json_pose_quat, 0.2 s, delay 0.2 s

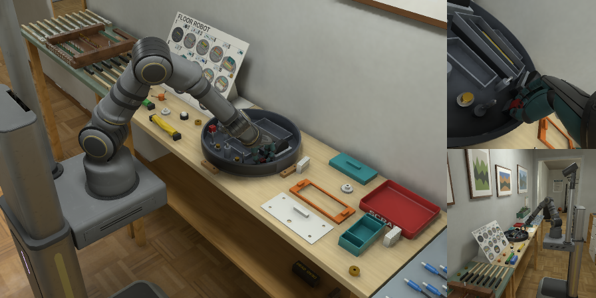R 481 -166 49, 4 -2 -100, 100 -5 4, 17, tips 13 25 104, 18 53 105, 3 54 105. Base. Camera -352 -958 922, 53 61 -59, 76 -65 1
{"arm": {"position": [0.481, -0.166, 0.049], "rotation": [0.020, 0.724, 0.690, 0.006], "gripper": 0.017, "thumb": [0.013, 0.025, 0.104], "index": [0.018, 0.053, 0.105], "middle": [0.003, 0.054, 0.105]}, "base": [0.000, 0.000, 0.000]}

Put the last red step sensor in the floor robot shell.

{"arm": {"position": [0.481, -0.165, 0.063], "gripper": 0.023, "thumb": [0.013, 0.022, 0.104], "index": [0.018, 0.057, 0.105], "middle": [0.003, 0.058, 0.105]}}
